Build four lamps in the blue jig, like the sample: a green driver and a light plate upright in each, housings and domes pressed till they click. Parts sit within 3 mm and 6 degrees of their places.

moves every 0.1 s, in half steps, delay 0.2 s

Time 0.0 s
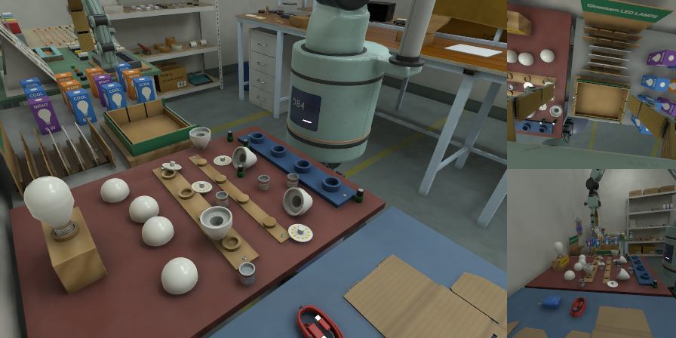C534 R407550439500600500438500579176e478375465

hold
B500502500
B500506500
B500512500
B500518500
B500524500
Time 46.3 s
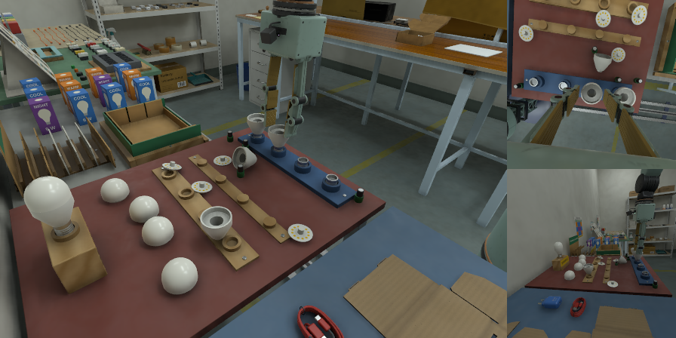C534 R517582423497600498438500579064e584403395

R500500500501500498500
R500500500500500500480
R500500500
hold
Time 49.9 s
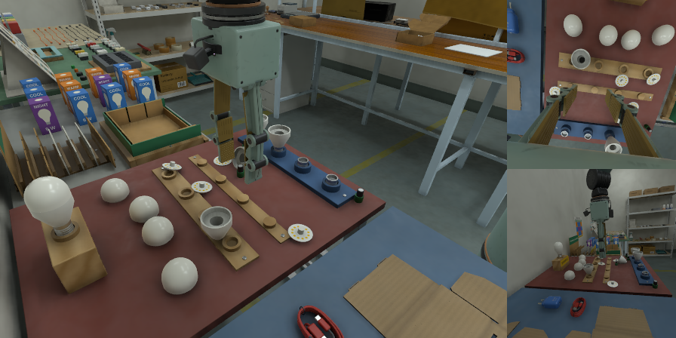C534 R491579367501600501438499579075e569408360

R471536440
R485532467
R492524486
R499514497
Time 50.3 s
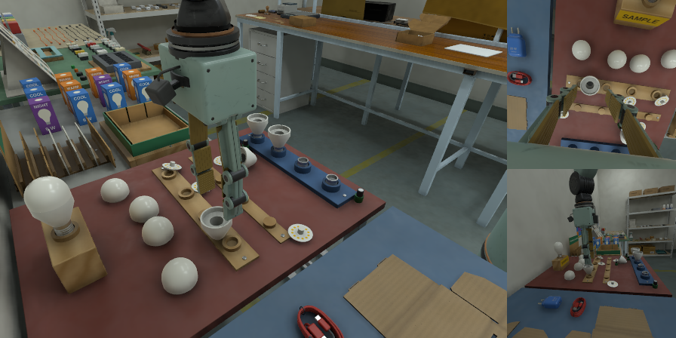C534 R485585353501600501438499579075e563412353

hold
hold
hold
R500512500
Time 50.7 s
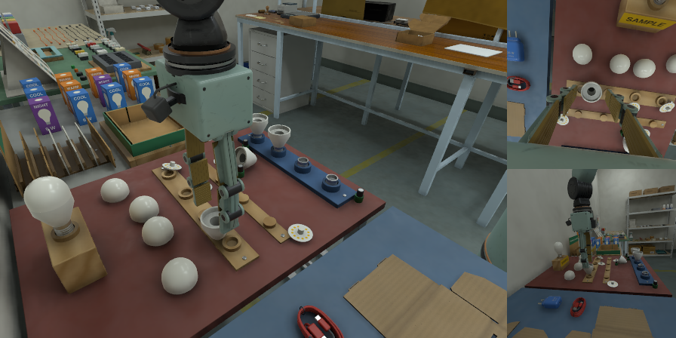C534 R484588351500600500438500579075e561414353

R500522500500500500478
R499520502
R500510500
hold
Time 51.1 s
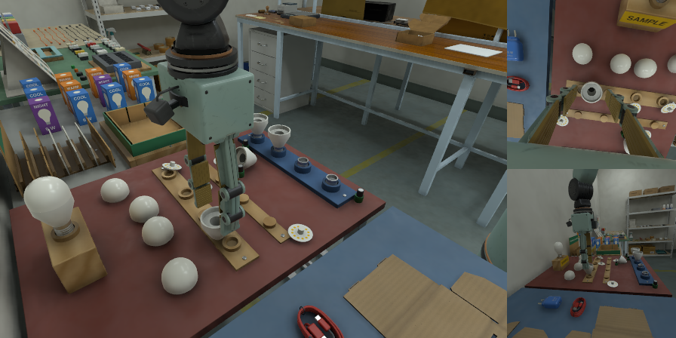C534 R484591351500600500438500579071e560416353

hold
R500502500
R500502500500500500496
hold
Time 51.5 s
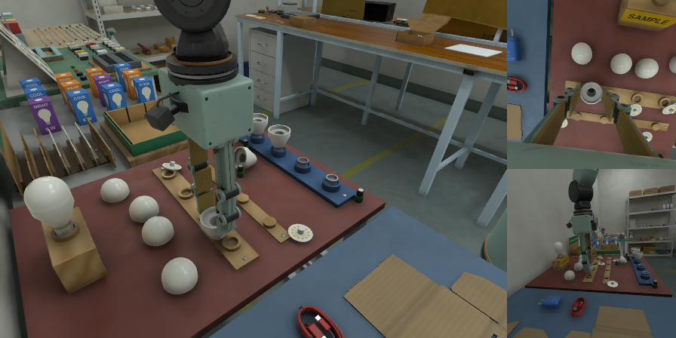C534 R484591351500600500438500579056e560416353

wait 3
R501486503
R505468508
R524458528
R541462550
R556472566
R564478575
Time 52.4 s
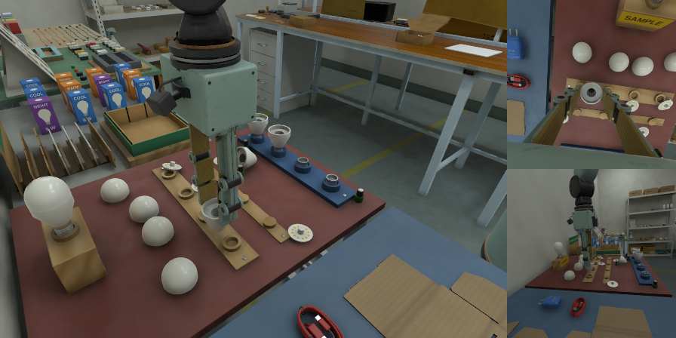C534 R487585355499600500438499579056e566410356

R565488578
R566492580
R567492578
R567494578
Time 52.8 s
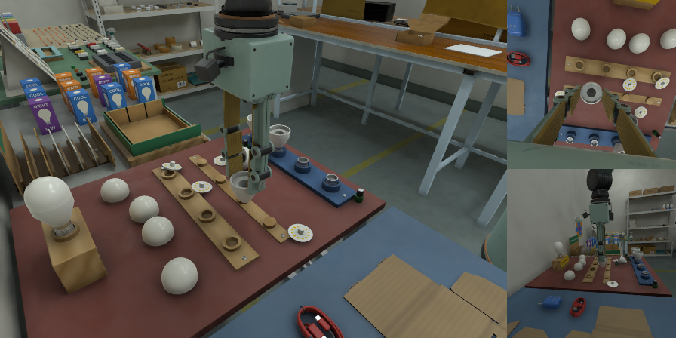C534 R500581370498600499438500579056e576403366

R567494578
R567494578
R566494580
R565498578
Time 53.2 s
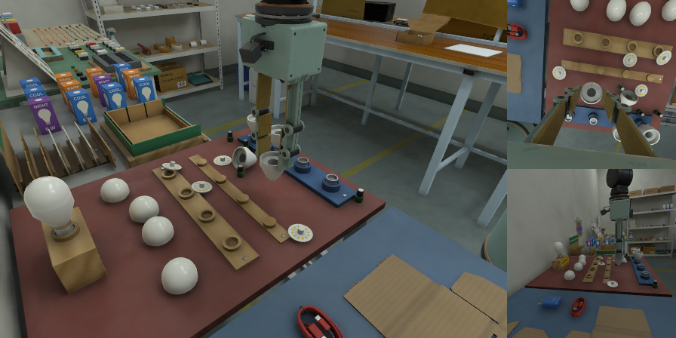C534 R514580387498600499438500578056e584399375

R558504569
R547506556
R529512537
R515516518
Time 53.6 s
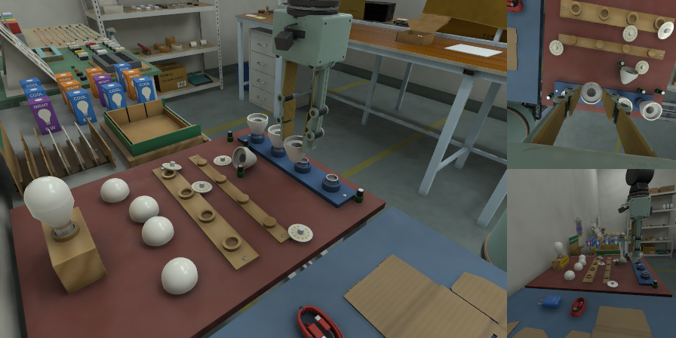C534 R526579400498600498438500579056e590396381

hold
R500504500
hold
hold
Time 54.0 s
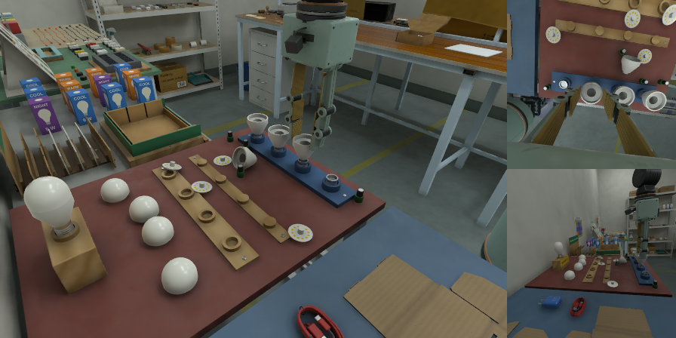C534 R530582406500600500438500579056e590397384

R500506500
R500510500
R500514500
R500510500
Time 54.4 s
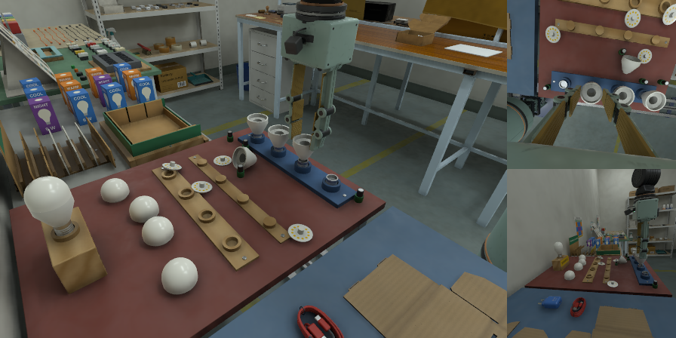C534 R530582405500600500438500579056e589397384

R500508500
R500502500
R500500500
hold
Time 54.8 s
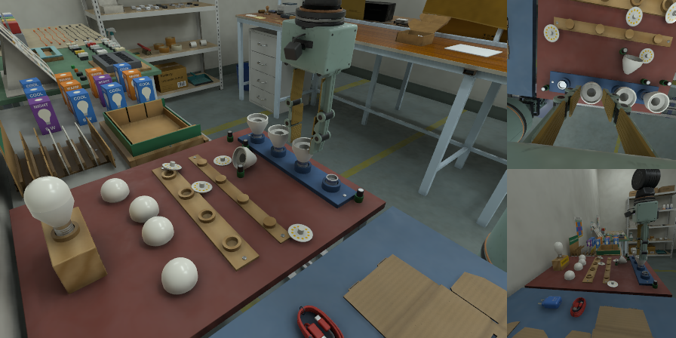C534 R530584405500600500438500579056e588398385

hold
hold
R500500500500500500510
R500500500500500500508
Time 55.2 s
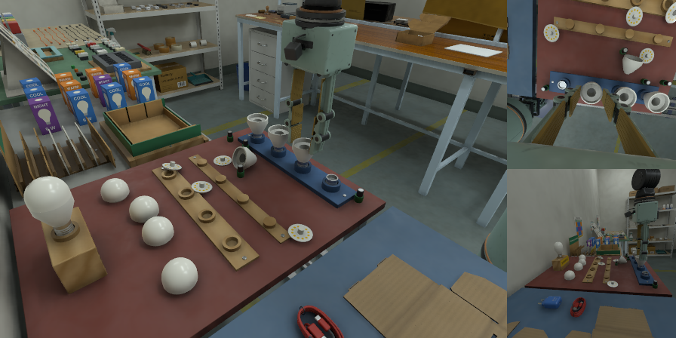C534 R530584405500600500438500579056e588398385

hold
hold
hold
hold
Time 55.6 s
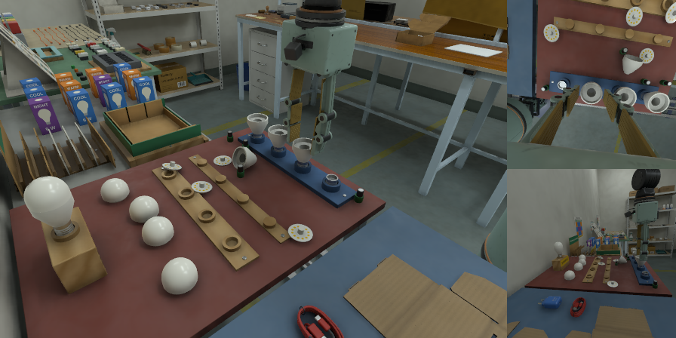C534 R530584405500600500438500579064e588398385

R500488500
R500480500500500500479
R500482500
hold
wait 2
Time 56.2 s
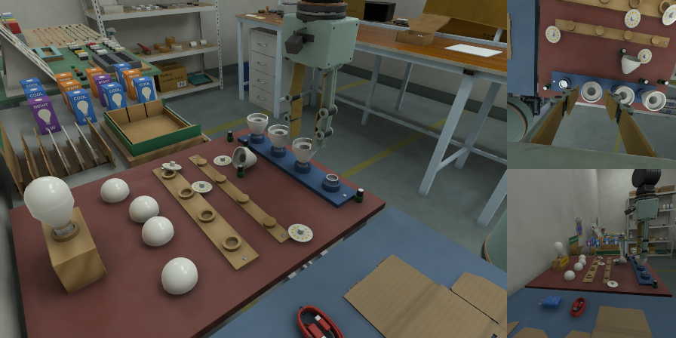C534 R530581405500600500438500579059e590397384

hold
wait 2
R500508500
R500516500
R500522500
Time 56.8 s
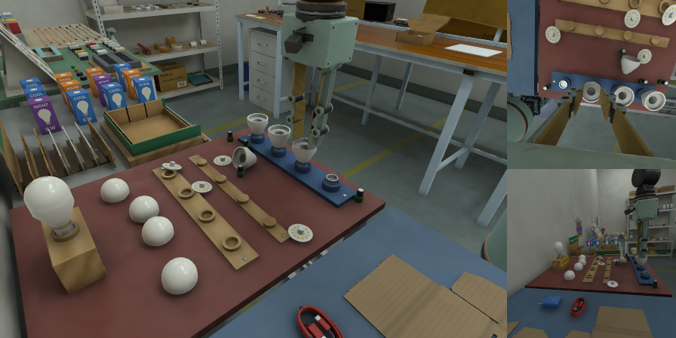C534 R530582406500600500438500579043e590397384

R500522500
R500528500
R500532500
hold
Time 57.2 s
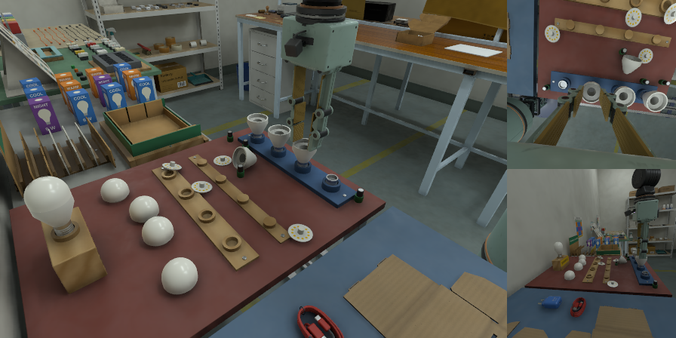C534 R530583405500600500438500579044e588398384

hold
R500514500
R501494498501500498503
R513468483508500490500
R528448466516500480500
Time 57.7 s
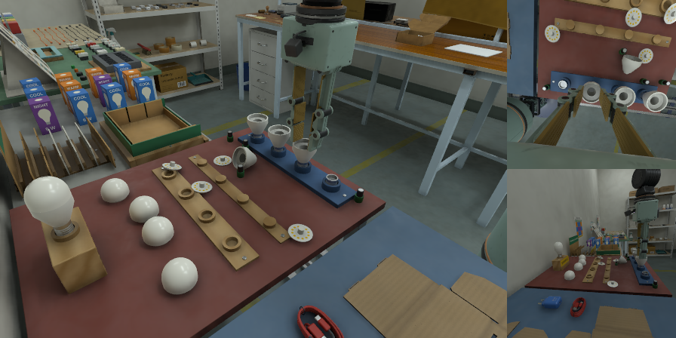C534 R530583405500600500438500579043e589398384

R545456442522500474500
R557484427524500471485
R564506419525500469500
R566520422525500469500
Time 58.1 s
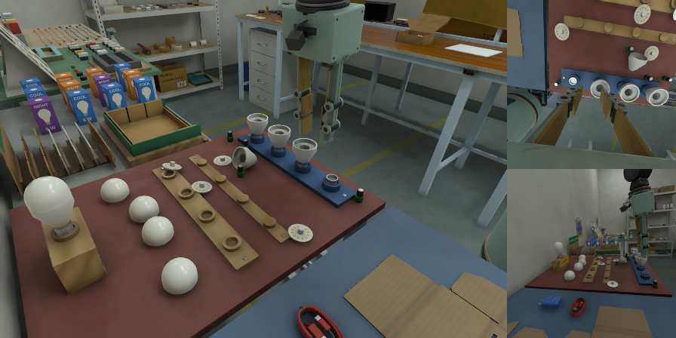C534 R537575397513599511438500579047e591395371

R563542430523500468500
R557558440523500468500
R542568462520502469500
R527564480515502476500
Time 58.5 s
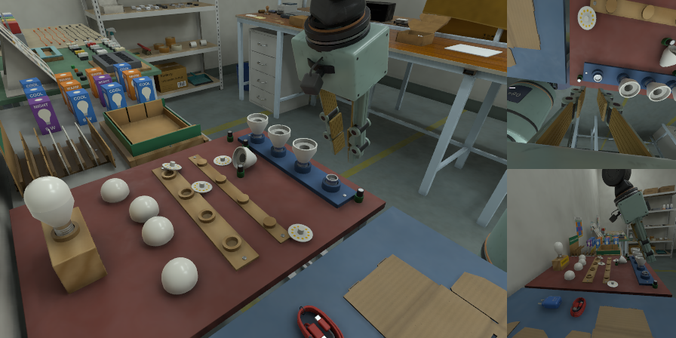C534 R550581381533590528438498578032e576403355

R515550495508502484500
R510530502504500491500
R505514504
hold
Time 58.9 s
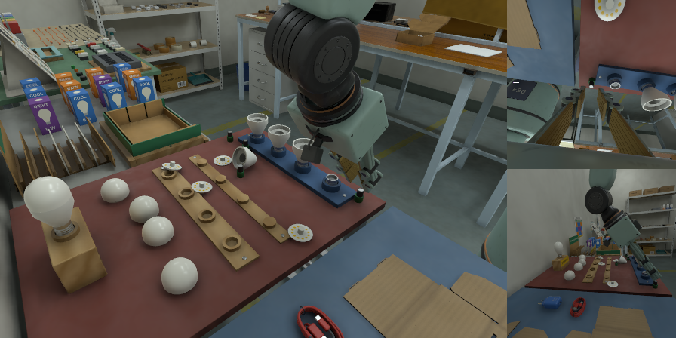C534 R555593377546580537438499579032e560416349

hold
R506508502
R512516507499500502477
R510516508
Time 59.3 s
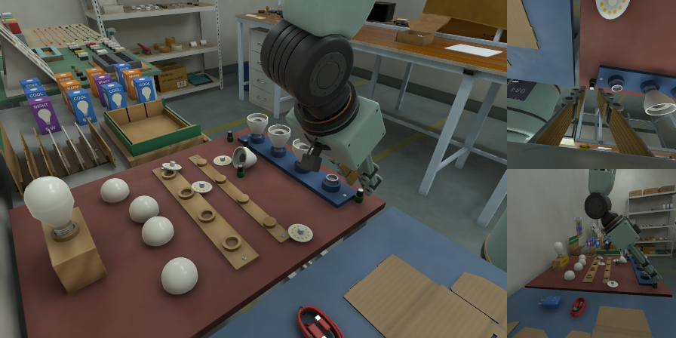C534 R556594378547580537438500579032e559416349

R505508504
hold
hold
hold
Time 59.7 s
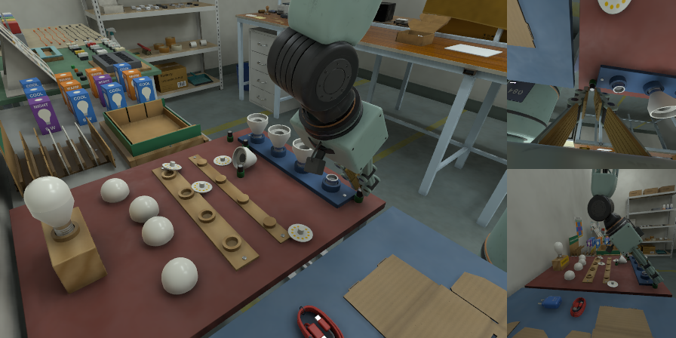C534 R557596379546581537438500579013e558417350

R496486499500500500496
R492468499
R483444504
R474432514
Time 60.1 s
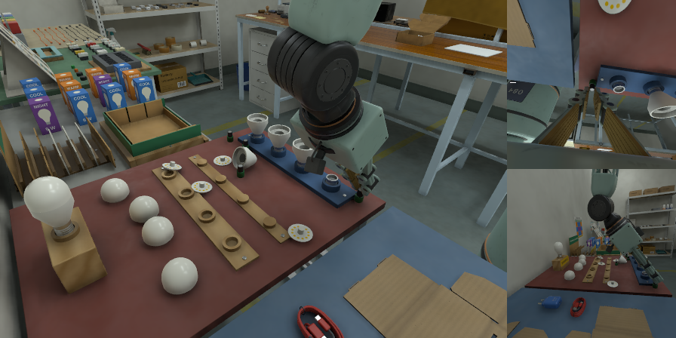C534 R557596379546581537438500578013e559416350

R463430529
R449436545
R442448557
R437458564
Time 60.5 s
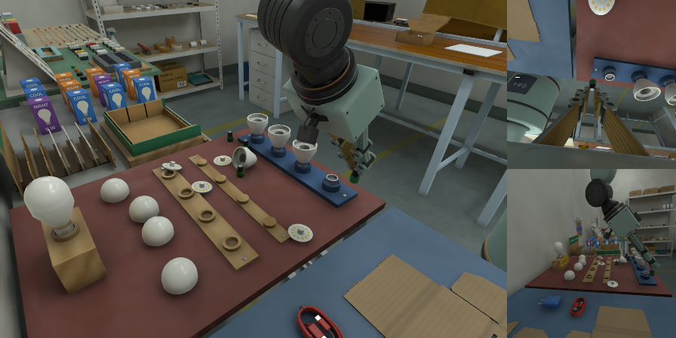C534 R552583382545581536438500579013e568409353

R434472569
R434480567
R443496562
R454510549
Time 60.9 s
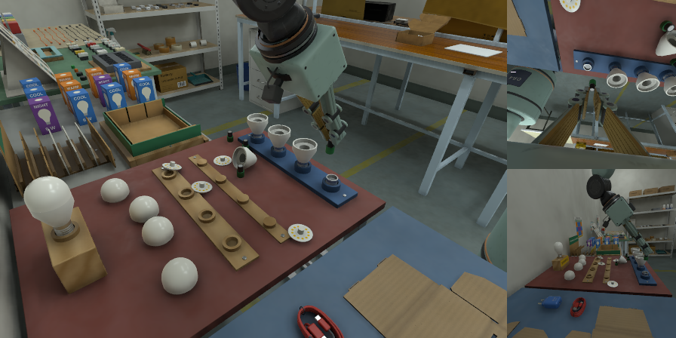C534 R538573396547581535439501579013e567409363

R472520530
R487520512
R497514501
hold
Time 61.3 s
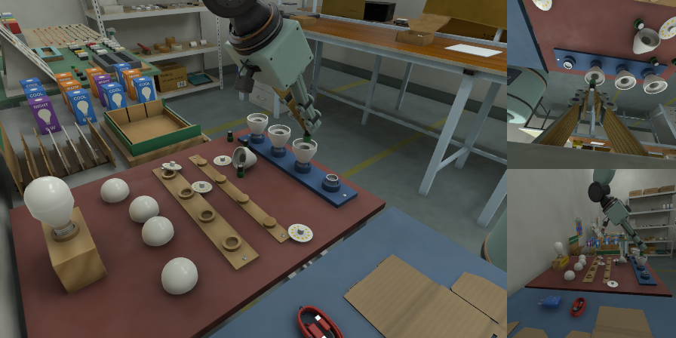C534 R530574405547580536439501579013e562414367

hold
hold
R501512503
R501524503
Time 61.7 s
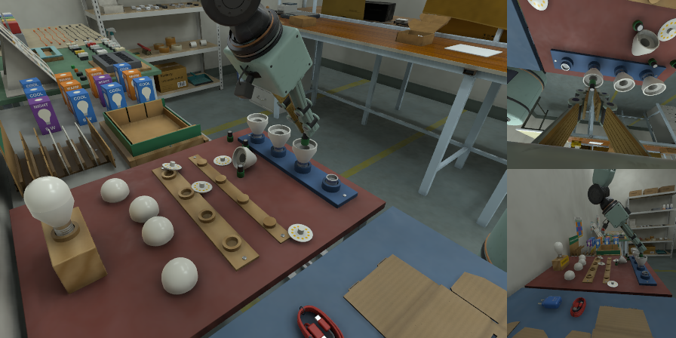C534 R530575405546581537438500578013e562414366

R501534503499500502500
R499534502
R499526502
R500518500498500499510
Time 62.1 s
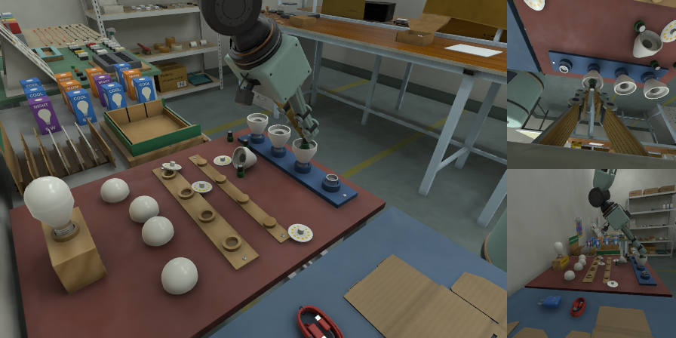C534 R530580405547581537438500579013e560416367

R501508498500500500505
R500504500499500502500
hold
hold
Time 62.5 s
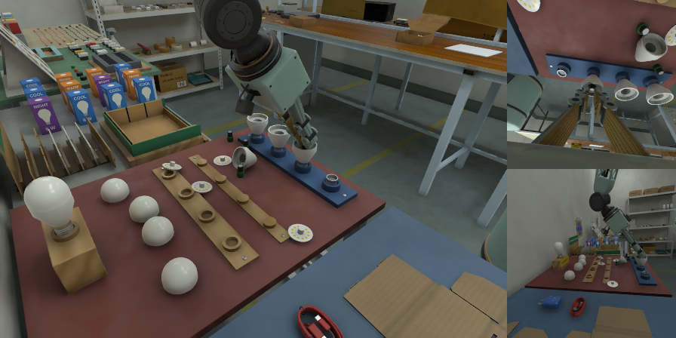C534 R530584405546581537438500579022e557418367

hold
hold
hold
R498480499
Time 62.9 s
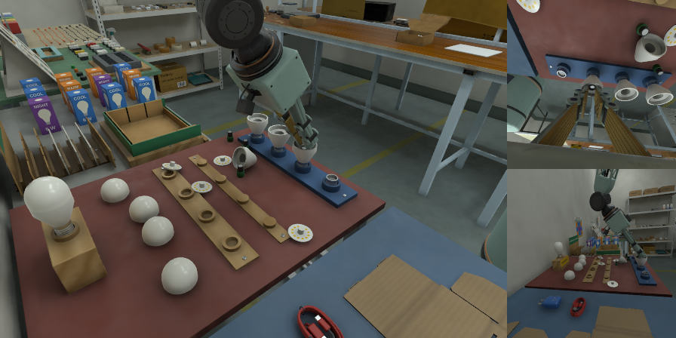C534 R530584405546581536438500579018e558418367

R490464498500498500514
R459470491500494500500
R424494486501490498500
R402518482501488496500
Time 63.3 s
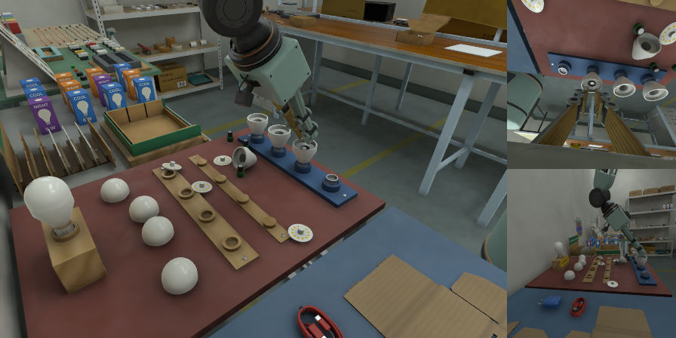C534 R527579405544582537437500577024e560416366

R396532480503488499500
R392540481502486501500
R394542481502486501500
R409544485501488503500
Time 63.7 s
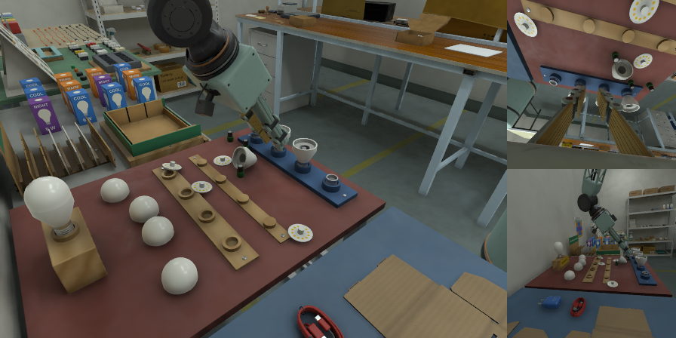C534 R506584401544580540431501572032e548428362

R429544490501490503500
R461536500501492503500
R485528505500494504500
R500514504
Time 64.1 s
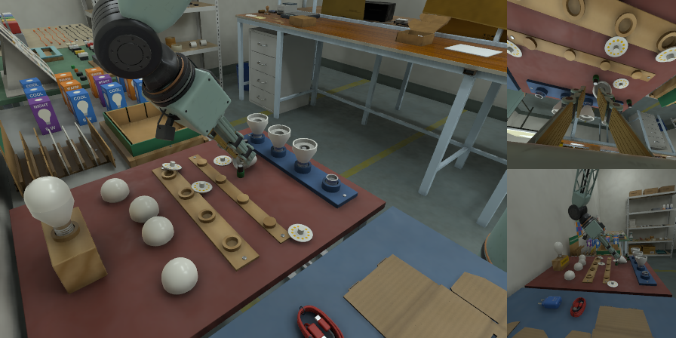C534 R491592399542580543427502568032e538440360

hold
hold
hold
R504510506
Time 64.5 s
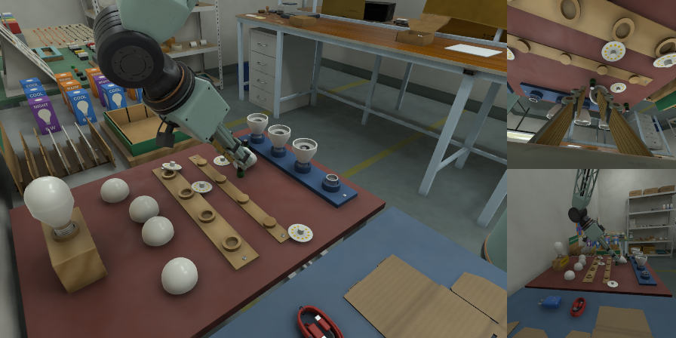C534 R491594400540580544426500567032e538439360

R507518511500500500478
R507518511
R504510506
hold
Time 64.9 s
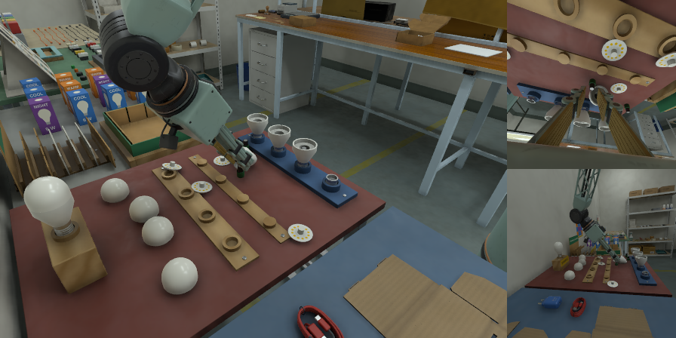C534 R492596401540580544426500567028e538440360

hold
hold
R497482497500500500496
R498462495
R507434503
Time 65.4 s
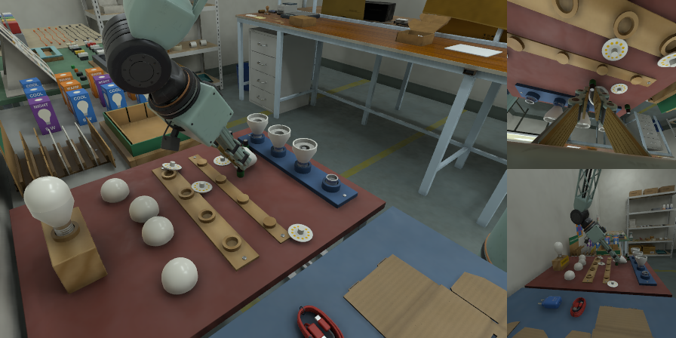C534 R492596402540580544426500567013e538440361

R521422518
R544420538
R561430555
R573446566
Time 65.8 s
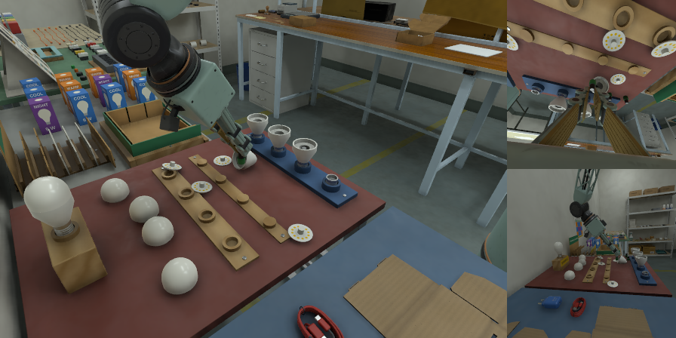C534 R495583403539581544425499566013e547428362

R575462569
R568484564
R557502553
R533516532
